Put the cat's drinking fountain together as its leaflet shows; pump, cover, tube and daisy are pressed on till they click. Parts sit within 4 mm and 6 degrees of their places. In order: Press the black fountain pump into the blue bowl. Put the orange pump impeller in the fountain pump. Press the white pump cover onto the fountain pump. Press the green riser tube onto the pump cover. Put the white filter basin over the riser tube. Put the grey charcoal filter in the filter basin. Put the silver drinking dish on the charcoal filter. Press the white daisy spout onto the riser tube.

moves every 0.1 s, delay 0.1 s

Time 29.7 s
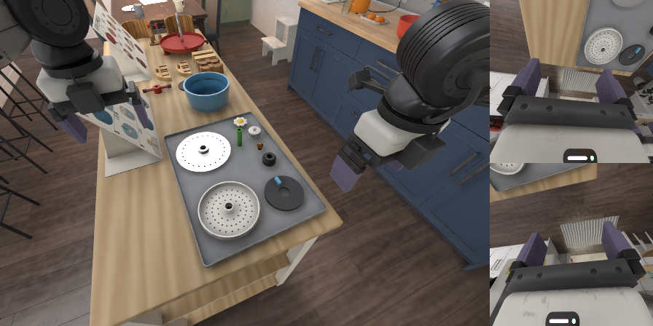C551 R548570299500600500592500539094e627538285 L440565319500600500592500540094e407532245

hold
R500499500 L500499500
R500495500e500495500 L500496500e500495500
R500491500e500490500 L500491500e500490500
R500487500e500486500 L500486500e500486500
R500483500e500483500 L500483500e500483500
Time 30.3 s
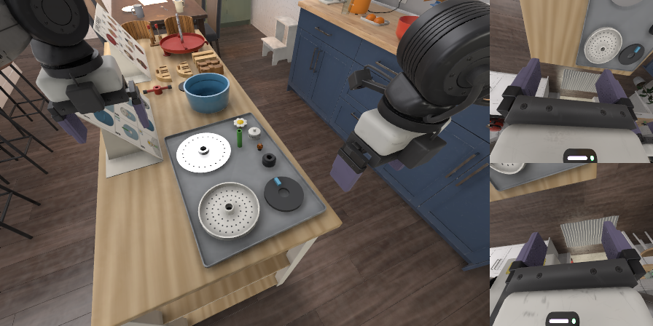C551 R548570299500600500592500539094e627538285 L440565319500600500592500539094e407532245

R500478500e500480500 L500479500e500480500
R500475500e499478500 L500475500e501478500
R500475500e499478500 L500475500e502478500
R500478500e500480500 L500478500e501480500
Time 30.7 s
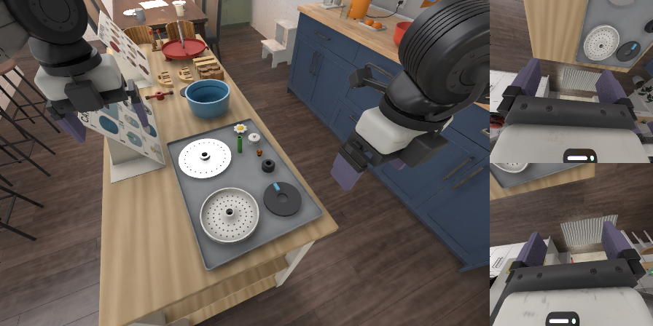C551 R548569299500600500592500539094e627538285 L439564319500600500592500540094e407532245

R500481500e500481500 L500480500e500481500
R500483500e500481500 L500482500e500481500
R500481500e500481500 L500481500e500481500
R500481500e500481500 L500481500e500481500
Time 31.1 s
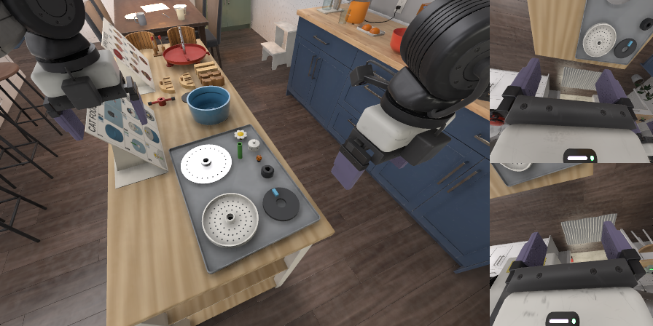C551 R548568299500600500592500539094e627538285 L439564319500600500592500540094e407532245

R500482500e500481500 L500482500e500481500
R500482500e500481500 L500482500e500481500
R500481500e500481500 L500482500e500481500
R500481500e500481500 L500482500e500482500
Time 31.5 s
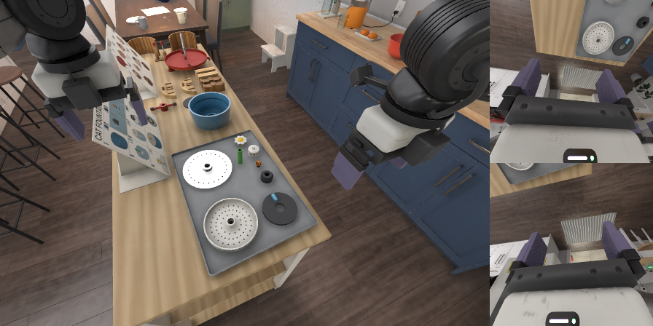C551 R548568299500600500592500539094e627538285 L439564319500600500592500540094e407532245

R500482500e500482500 L500481500e500482500
R500482500e500482501 L500481500e500482500
R500482500e500481500 L500482500e500481500
R500481500e500481500 L500482500e500481500
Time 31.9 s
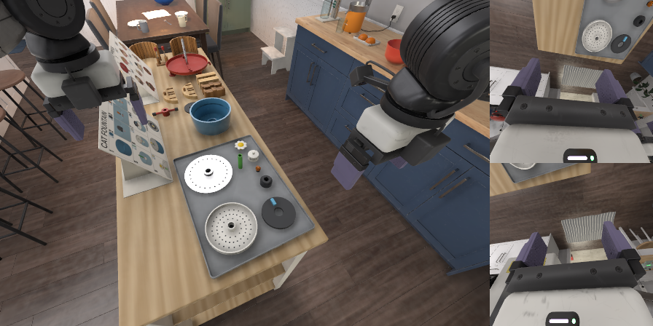C551 R548568299500600500592500539094e627538285 L439563319500600500592500540094e407532245

R500480500e500481500 L500480500e500481500
R500481501e500481500 L500481500e500481500
R500481500e500481500 L500481500e500481500
R500481500e500481500 L500481500e500481500
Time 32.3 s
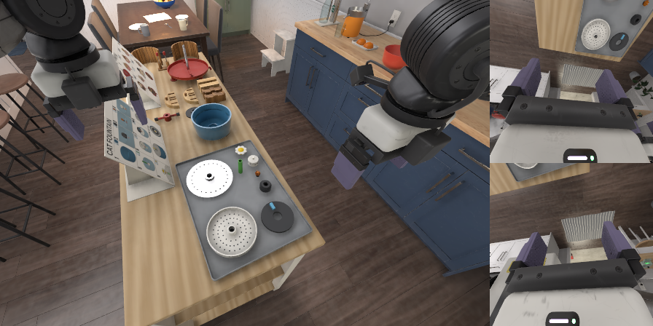C551 R548568299500600500592500539094e627538285 L439564319500600500592500540094e407532245

R500481500e500481500 L500481500e500481500
R500482500e500481500 L500482500e500481500
R500481500e500481500 L500481500e500481500
R500481500e500481500 L500481500e500481500
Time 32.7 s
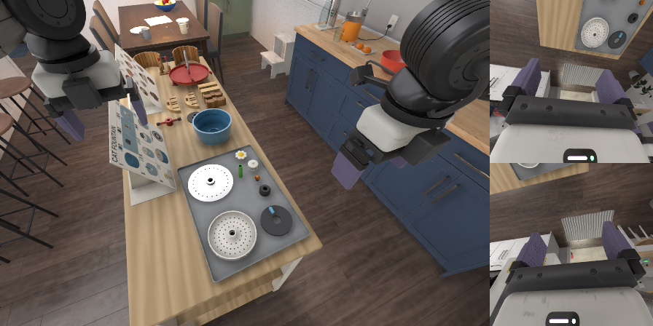C551 R548568299500600500592500539094e627538285 L439564319500600500592500540094e407532245

R500481500e500481500 L500481500e500481500
R500482500e500481500 L500481500e500482500
R500483500e500482500 L500483500e499482500
R500487500e501483501 L500487500e498483500
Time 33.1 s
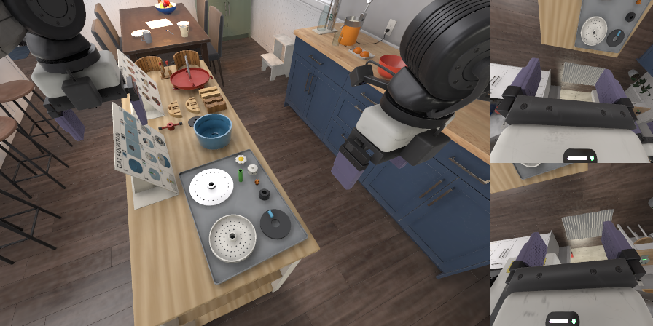C551 R548568299500600500592500539094e627538285 L439563319500600500592500540094e407532245

R500491500e501488501 L500492500e498488500
hold
L500500500
hold
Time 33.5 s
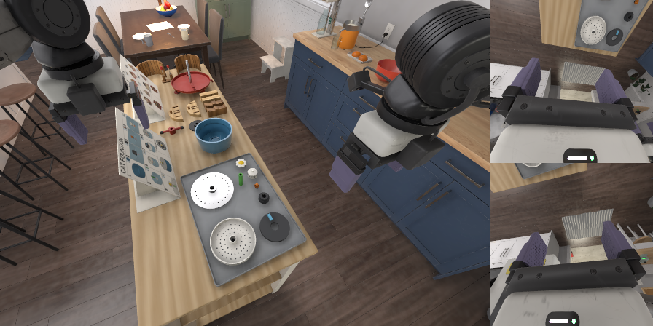C551 R548570299500600500592500539094e627539286 L440566319500600500592500540094e407533245

hold
L500499500
hold
B503500500
B510500500
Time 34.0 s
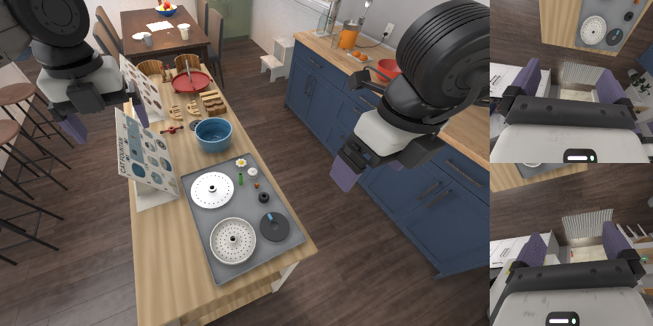C551 R548570299500600500592500539094e627538286 L440566319500600500592500540094e407532245

B518500500
B527500500
B534500500
B541500500
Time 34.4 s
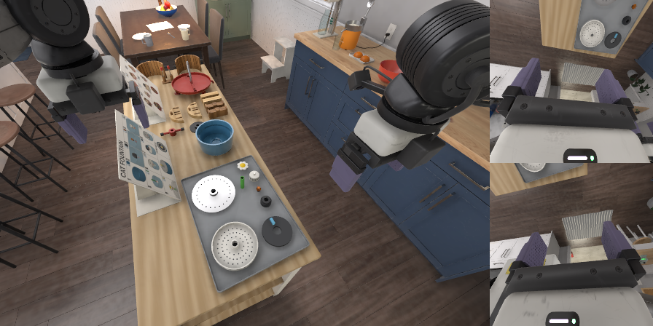C551 R548570299500600500592500539094e627538286 L440566319500600500592500540094e407532245

B548500500
B553500500
B558500500
B562499500
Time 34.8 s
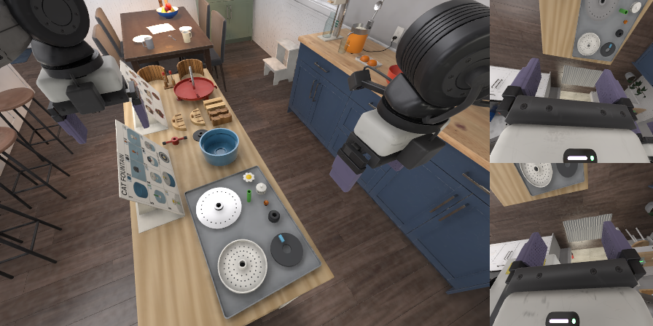C551 R548570299500600500592500539094e627538286 L440565319500600500592500540094e407532245

B565499500
B568500500
B569500500
B569500500
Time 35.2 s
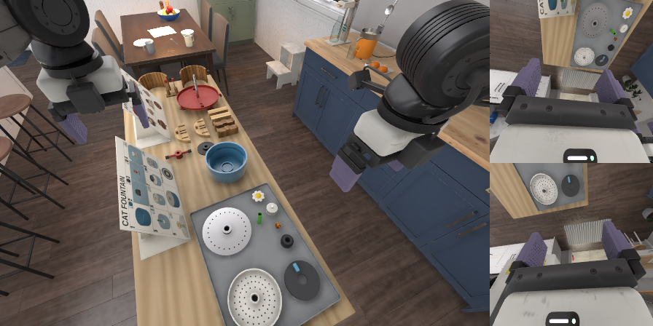C551 R548570299500600500592500539094e627538286 L440566319500600500592500540094e407532245

B569500500
B568500500
B565500500
B560500501
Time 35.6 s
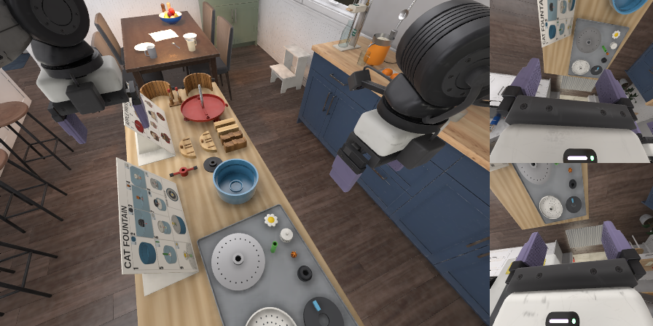C551 R548570299500600500592500539094e627539285 L439565319500600500592500540094e407533245

B556500501
B552499500
B546499500
B539500500
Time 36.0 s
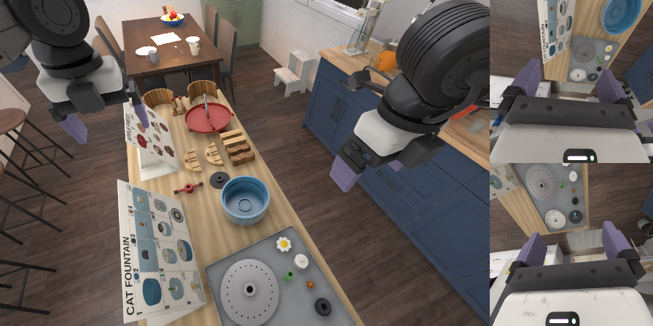C551 R548570299500600500592500539094e627538285 L439565319500600500592500540094e407532245

B531500500
B524500500
B516500500
B508500500
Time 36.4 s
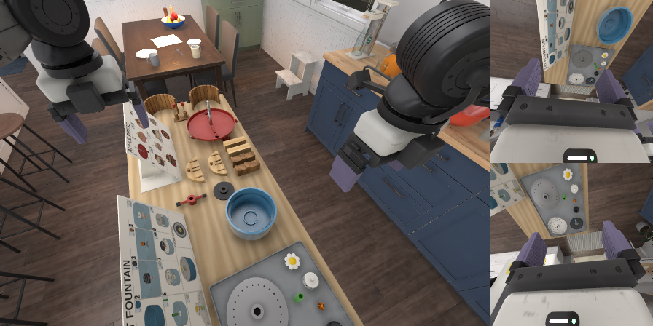C551 R548570299500600500592500539094e627538285 L440565319500600500592500540094e407532245

hold
hold
hold
hold
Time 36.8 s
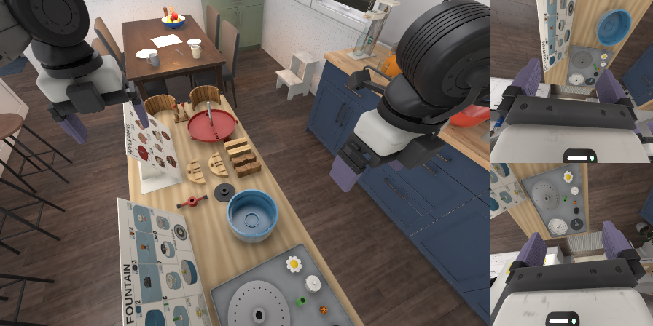C551 R548570299500600500592500539094e627538286 L440565319500600500592500540094e407532245

R500501500
R500508500
R500518500
R501532499
R501544498
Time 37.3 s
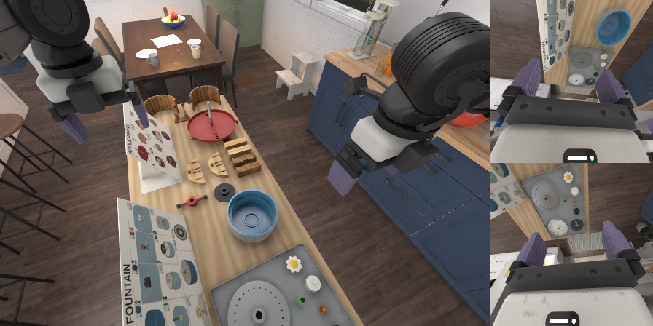C551 R548574299500600500592500539094e627540286 L440565319500600500592500540094e407532245

R501551497e505517503
R501553496500500500474
R502552496
R502552495
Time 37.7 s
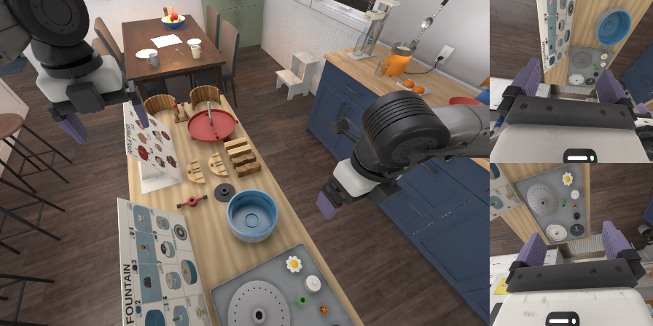C551 R548595298500600500592500539094e629548288 L440565319500600500592500540094e407532245

R502552495e499517506
R503552495e500521506
R503551494e501526506
R503552493e497525507
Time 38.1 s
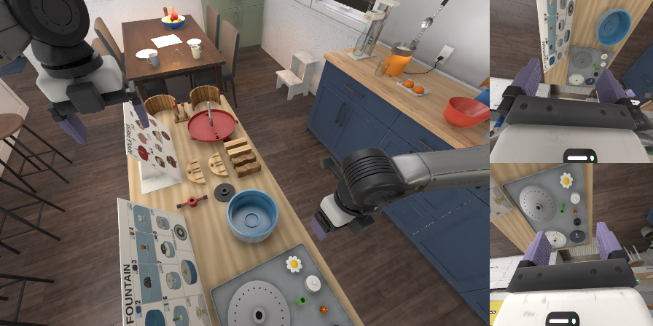C551 R549619296500600500592500539072e629558291 L440565319500600500592500540094e407532245

R502552494e498528507
R502552494
R503553493
R503552494e494528505 Le500500500
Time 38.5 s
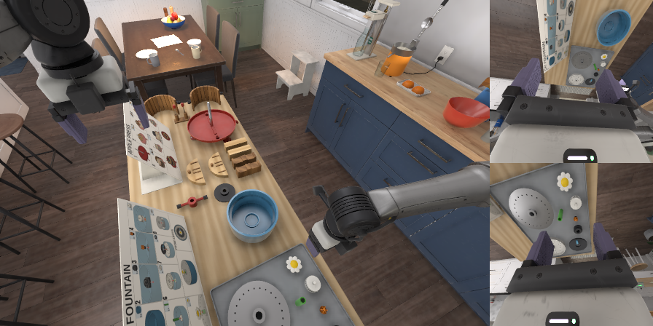C551 R550642293500600500592500539068e628570294 L440566319500600500592500540094e407532245

R503552494
R503552493e492528505
R503551493e491531503
R503552493
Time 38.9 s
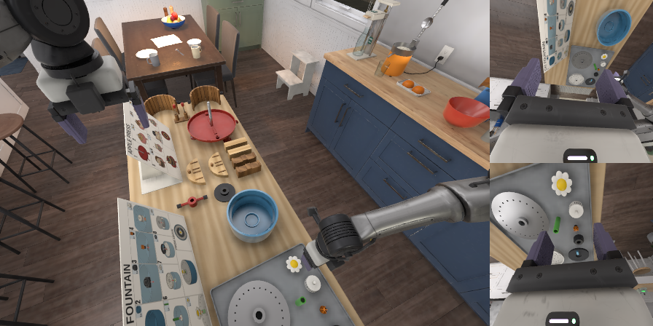C551 R552666290500600500592500539068e624582297 L440565319500600500592500540094e407532245

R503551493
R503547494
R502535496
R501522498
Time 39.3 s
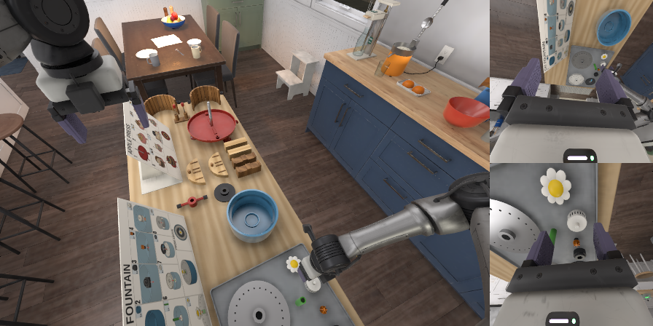C551 R553688287500600500592500539068e619595298 L440565319500600500592500540094e407532245

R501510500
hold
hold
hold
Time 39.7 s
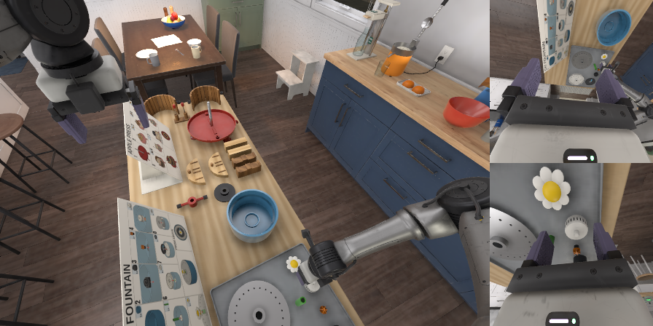C551 R553694287500600500592500539068e617598299 L440565319500600500592500540094e407532245

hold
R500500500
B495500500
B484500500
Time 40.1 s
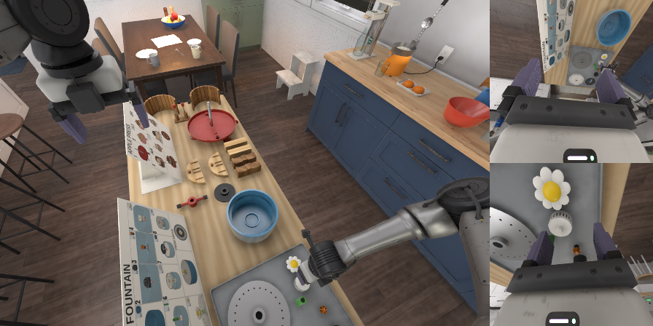C551 R553694287500600500592500539068e617598299 L440565319500600500592500540094e407532245

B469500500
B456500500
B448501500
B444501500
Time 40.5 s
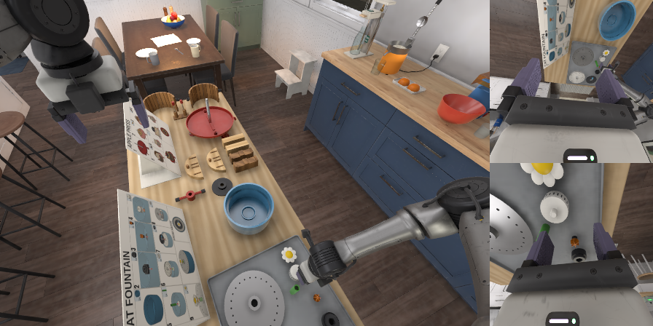C551 R553694287500600500592500539068e617598298 L439565319500600500592500540094e407533245

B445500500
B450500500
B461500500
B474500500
